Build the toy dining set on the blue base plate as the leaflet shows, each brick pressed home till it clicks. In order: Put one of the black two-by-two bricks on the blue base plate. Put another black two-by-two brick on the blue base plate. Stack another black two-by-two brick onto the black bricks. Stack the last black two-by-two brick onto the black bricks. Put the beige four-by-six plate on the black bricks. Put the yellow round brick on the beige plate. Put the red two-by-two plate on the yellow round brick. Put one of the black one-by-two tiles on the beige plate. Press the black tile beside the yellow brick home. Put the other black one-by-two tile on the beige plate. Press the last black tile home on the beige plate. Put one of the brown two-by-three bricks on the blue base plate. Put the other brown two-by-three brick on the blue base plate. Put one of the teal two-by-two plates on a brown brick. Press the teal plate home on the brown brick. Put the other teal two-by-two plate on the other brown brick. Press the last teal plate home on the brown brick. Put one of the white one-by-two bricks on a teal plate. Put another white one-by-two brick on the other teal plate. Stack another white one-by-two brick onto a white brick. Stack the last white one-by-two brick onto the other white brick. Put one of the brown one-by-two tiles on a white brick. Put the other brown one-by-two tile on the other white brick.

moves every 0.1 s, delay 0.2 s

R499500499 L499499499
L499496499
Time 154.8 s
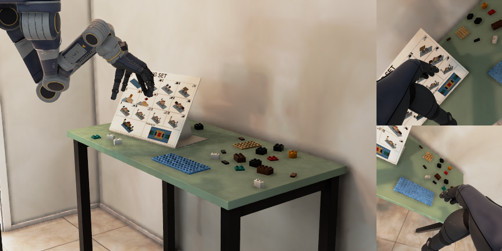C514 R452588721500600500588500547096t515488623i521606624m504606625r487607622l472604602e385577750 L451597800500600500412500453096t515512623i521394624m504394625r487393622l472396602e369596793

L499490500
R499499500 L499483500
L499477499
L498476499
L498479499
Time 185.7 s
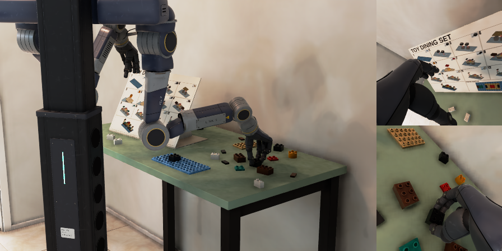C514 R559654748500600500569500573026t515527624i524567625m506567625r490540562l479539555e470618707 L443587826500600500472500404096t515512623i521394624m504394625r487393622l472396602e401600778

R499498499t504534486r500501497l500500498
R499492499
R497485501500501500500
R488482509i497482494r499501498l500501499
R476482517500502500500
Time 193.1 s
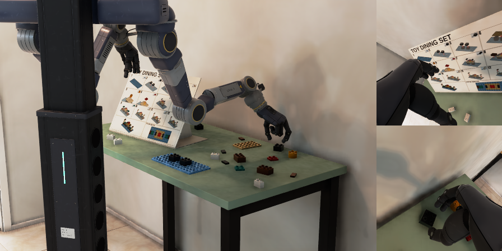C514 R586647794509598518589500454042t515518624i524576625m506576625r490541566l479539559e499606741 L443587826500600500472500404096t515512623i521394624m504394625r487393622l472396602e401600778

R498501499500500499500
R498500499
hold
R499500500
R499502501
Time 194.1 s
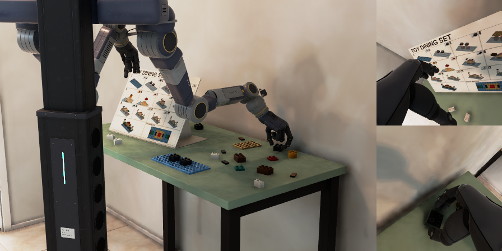C514 R587653795510598518588500453042t515518624i524576625m506576625r490541566l479539559e501604742 L443587826500600500472500404096t515512623i521394624m504394625r487393622l472396602e401600778

R499501499t501510499i499495500m500495499r500500499l500500499
Rt500498500i500500501m500500501r500500501l500500501
Ri500501500m500501500
Rt499501501i500495500m500496500
Rt500503501m500495500
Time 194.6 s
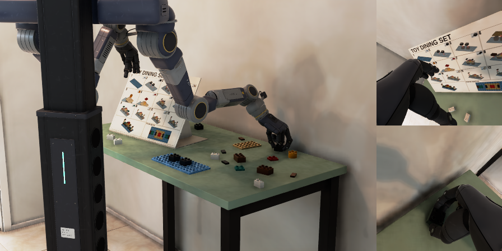C514 R587654795510598518588500453033t516524624i523572626m506572625r490540566l479539560e501604742 L443587826500600500472500404096t515512623i521394624m504394625r487393622l472396602e401600778

Rr500500499
Rt500499500i500499500m500495500
Rt501513497i500494498m500495498r500500498l500500498
Rt502527491i499487496m500490495r500500497
Rt504537485i498483494m499486493l501500497
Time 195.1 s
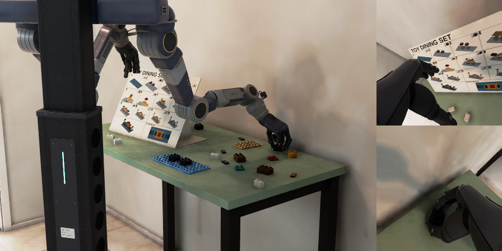C514 R587654795510598518588500453030t515523625i523568626m506567626r490540566l479539560e501604742 L443587826500600500472500404096t515512623i521394624m504394625r487393622l472396602e401600778

Rt504535487m499485494r500500497
Rt504534487i497482495m499484494r500500497l501501497
Rr500500497
Ri498482494r500500497l500500498
Rr500500497l500500498
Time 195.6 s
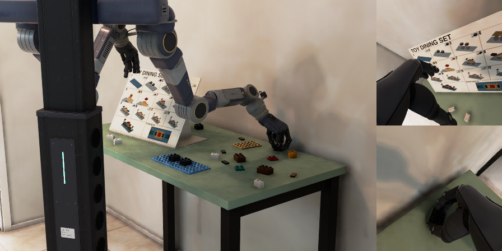C514 R587654795510598518588500453026t515527624i523567625m506567625r490540561l479540556e501604742 L443587826500600500472500404096t515512623i521394624m504394625r487393622l472396602e401600778

hold
R498495499t504534486r500501498l500501498
R496487498500499500500
R486483495500496500500
R470483489501490500500r499501499l500501499
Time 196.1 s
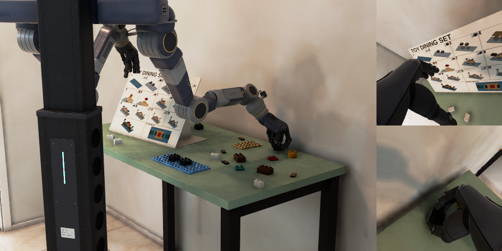C514 R586653795510598518588500453026t515526624i524567625m506567625r491541558l479540553e501604742 L443587826500600500472500404096t515512623i521394624m504394625r487393622l472396602e401600778

R457486484500486500500
R452489482500484500500
R450492482500483500500r500501499l500500499
R449494482500483500500
R449496481500483500500
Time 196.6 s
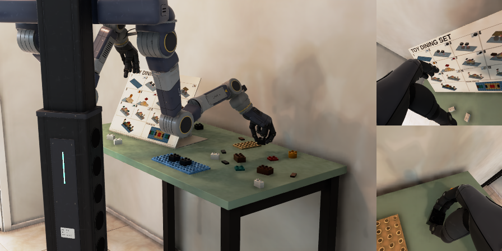C514 R567645788506598520597500474025t515527624i524567625m506567625r490542557l478542552e488614729 L443587826500600500472500404096t515512623i521394624m504394625r487393622l472396602e401600778

R449497481500483500500
R449497482500483501500
R449498482500482501500
R449499482500482500500
R449499482500483500500
